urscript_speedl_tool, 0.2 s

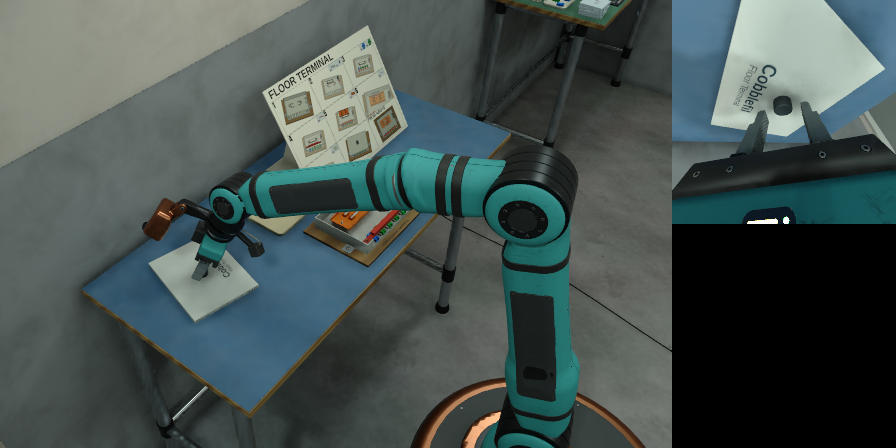R -290 974 906, -45 89 5, -11 0 -99, 46. Camera 1010, 0 69 73, 100 0 0

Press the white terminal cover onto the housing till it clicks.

speedl(in_tool([0.011, -0.004, 0.022, 0.00, 0.00, 0.00]), a=5)
rq_move(147)
